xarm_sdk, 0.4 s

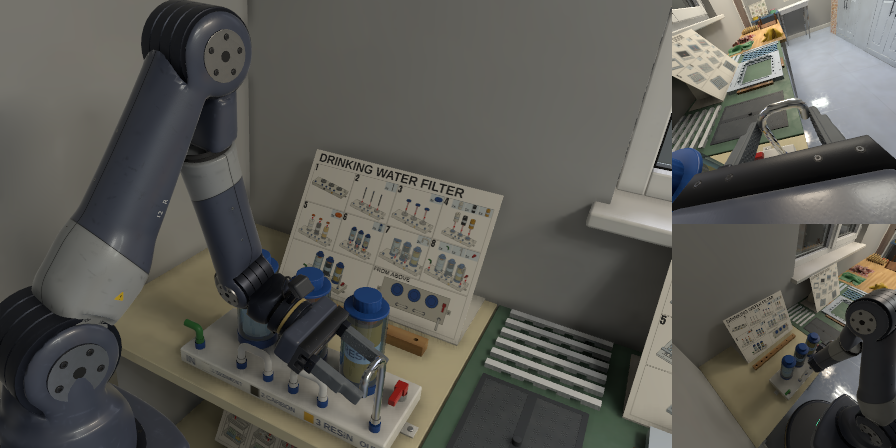R 333 -258 151, 1 -93 -38, -100 -1 0, 70. Base. Camera -217 -490 686, 79 42 -45, 50 -87 6
arm.set_servo_cartesian([332.8, -258.3, 151.4, 179.3, -67.9, -88.5])
arm.set_gripper_position(538)
base.move(0.0, 0.0, 0.0)

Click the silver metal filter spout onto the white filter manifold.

arm.set_servo_cartesian([332.0, -257.8, 142.7, 178.0, -67.9, -87.5])
arm.set_gripper_position(461)
base.move(0.0, 0.1, 0.0)
